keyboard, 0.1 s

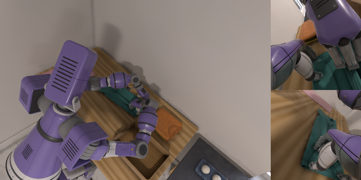R 135 1085 677, -1 100 0, -71 0 70, 40, tips 14 19 124, 21 74 125, 4 74 125, -12 75 122. L 193 1085 759, 0 100 0, -86 0 51, 40, tips 14 -19 124, 21 -74 125, 4 -75 125, -13 -75 121. Base. Camera 1888, 10 77 63, 99 -13 0

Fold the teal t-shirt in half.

R> f1 L> f1 x1
